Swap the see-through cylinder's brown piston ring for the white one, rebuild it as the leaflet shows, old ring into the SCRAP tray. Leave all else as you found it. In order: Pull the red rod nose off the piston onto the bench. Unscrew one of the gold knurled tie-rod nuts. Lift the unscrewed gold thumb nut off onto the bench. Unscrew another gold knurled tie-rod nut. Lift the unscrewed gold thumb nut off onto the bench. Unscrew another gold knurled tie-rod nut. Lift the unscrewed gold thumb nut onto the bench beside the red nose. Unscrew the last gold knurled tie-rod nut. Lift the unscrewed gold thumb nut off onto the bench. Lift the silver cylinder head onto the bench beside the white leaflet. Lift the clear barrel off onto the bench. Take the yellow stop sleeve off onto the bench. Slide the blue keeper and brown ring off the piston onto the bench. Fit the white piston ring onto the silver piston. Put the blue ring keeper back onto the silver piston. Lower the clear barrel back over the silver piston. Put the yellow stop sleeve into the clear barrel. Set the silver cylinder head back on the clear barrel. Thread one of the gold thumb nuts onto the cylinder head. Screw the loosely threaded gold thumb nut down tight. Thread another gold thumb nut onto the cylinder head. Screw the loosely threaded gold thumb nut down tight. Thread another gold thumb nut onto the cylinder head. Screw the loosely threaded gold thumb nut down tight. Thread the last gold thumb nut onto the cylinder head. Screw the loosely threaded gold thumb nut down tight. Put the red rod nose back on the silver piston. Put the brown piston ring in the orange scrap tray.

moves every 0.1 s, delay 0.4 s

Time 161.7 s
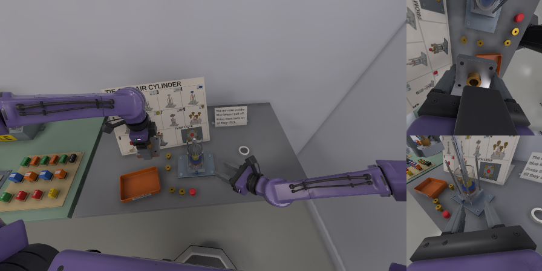C552 R518646327432545558565499576044e617566278 L450631339500600500508500400076e390547288 E506551

L447528495e482527472
L447528495
L447528495
L449528496
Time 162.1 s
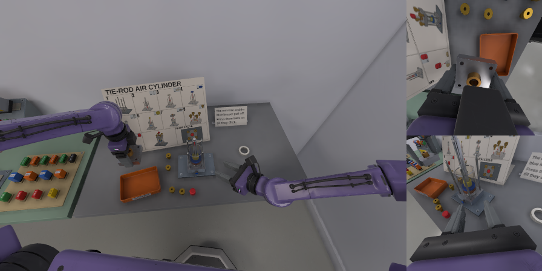C552 R518646327432545558565499576044e617566278 L430642337500600500508500400076e378558277 E506551

L462530497
L477531498
L491526500
L498518500
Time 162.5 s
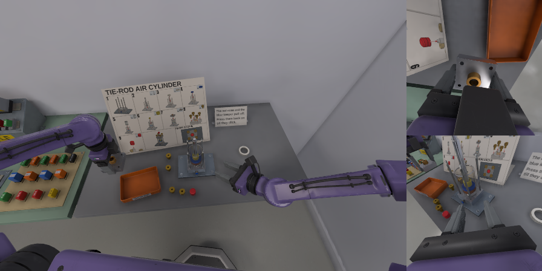C552 R518646327432545558565499576044e617566278 L410653336500600500508500400076e372568267 E506551

L501509500500500500500
hold
L500500500
hold
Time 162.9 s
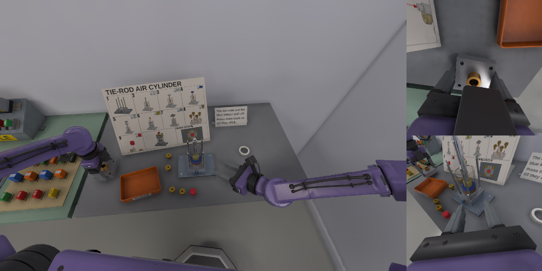C552 R518646327432545558565499576044e617566278 L399665335500600500508500400076e372570266 E506551

hold
L500501500500500500513
hold
hold
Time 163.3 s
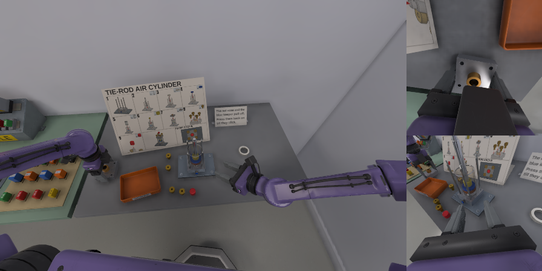C552 R518646327432545558565499576044e617566279 L399667335500600500508500400076e372570268 E506551

hold
L500493500
L500480500
L504469500
